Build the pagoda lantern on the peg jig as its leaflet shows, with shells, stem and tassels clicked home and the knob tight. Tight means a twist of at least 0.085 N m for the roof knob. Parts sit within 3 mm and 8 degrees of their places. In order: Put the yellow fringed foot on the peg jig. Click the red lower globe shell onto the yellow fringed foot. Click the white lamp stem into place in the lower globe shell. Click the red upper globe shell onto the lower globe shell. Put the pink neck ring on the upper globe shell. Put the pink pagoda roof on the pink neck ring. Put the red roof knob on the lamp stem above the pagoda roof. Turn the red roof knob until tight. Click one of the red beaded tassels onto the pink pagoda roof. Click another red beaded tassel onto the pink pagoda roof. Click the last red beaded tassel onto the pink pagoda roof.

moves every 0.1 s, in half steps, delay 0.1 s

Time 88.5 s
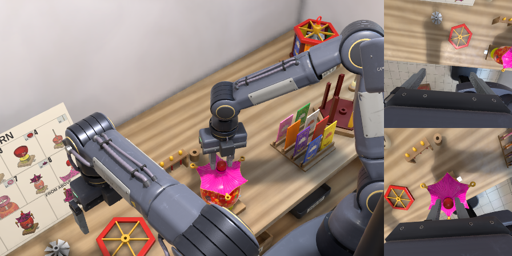C546 R516745446499600501595500532033e584646441 L454710385500600500577500564110e505642326

R502498500500384500500
R502498498500384500500
R502498498500384500500
R502500498500386500500
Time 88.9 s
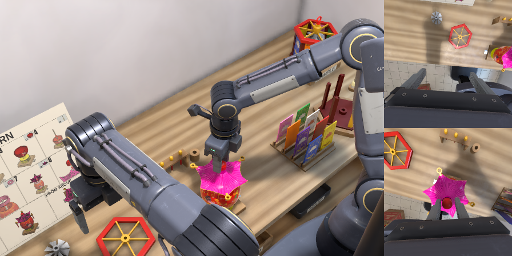C546 R516745446499600500540500591033e586649447 L454710385500600500577500564110e505642326

R502500498500386500500
R502500500500384500500e504520535
R502498500500384500500
R502498500500384500500
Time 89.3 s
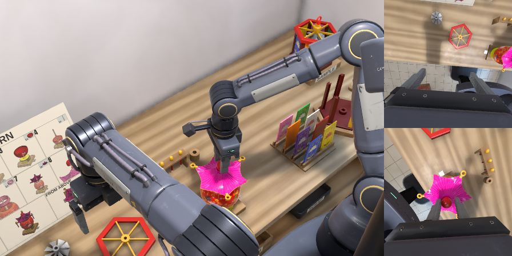C546 R516745446499600499459501591033e587652453 L454710385500600500577500564110e505642326

R504498498502386500500
R502500498500386500500
R502500498500382500500
R502500498500384500500
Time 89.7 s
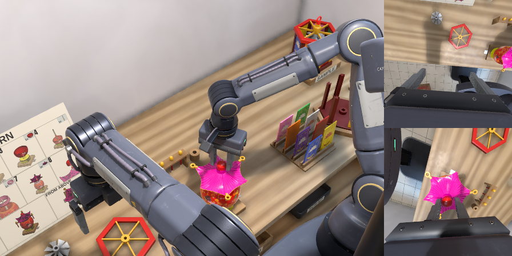C546 R516744446500600499405501531033e587656458 L454710385500600500577500564110e505642326

R504500498500386500500e503526532
R502498498500384500500
R502500500500384500500
R502500500500384500500
